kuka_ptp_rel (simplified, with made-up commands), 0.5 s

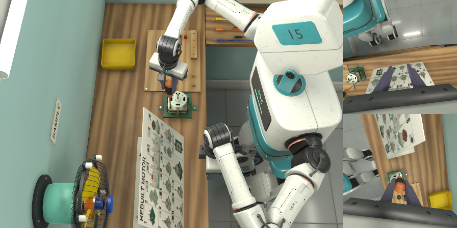R joints 106 45 -92 108 -76 95 6, 424 -186 224, 0 1 -100, 85 -53 -1, 31. L joints 109 48 -79 121 -66 104 -111, 339 177 283, 0 0 -100, 16 99 0, 51. Torso joints 371. Base. Camera 526 628 1578, -6 -46 -89, -99 14 -1

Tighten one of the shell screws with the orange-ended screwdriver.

R: PTP_REL {A1 3.30, A2 0.30, A3 -4.04, A4 -0.25, A5 1.34, A6 -2.04, A7 60.21}
R: GRIP(21.9)
L: PTP_REL {A1 -0.01, A2 -0.03, A3 -0.01, A4 -0.05, A5 -0.01, A6 0.01, A7 -0.02}
